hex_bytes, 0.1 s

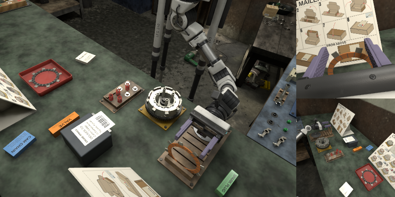R 149 470 263, -66 -1 -75, -75 -1 66, 70. Base. Camera 610, 5 74 67, 100 -7 0

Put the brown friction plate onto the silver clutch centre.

800800800800800800B98800800800
